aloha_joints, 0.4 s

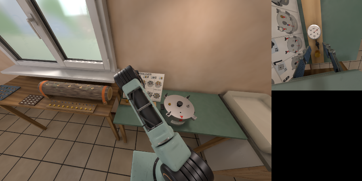R joints -41 65 -28 73 34 50 87, 582 249 75, 0 -1 -100, -99 -14 0, 51. Torso joints 439. Base. Camera 1 144 797, 70 7 -71, 11 -99 0
[-0.710, 1.140, -0.496, 1.270, 0.591, 0.880, 1.510, 0.37, 0.439, 0.000, 0.000, 0.000]

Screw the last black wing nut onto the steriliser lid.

[-0.709, 1.138, -0.494, 1.273, 0.592, 0.877, 1.508, 0.20, 0.439, 0.000, 0.000, 0.000]
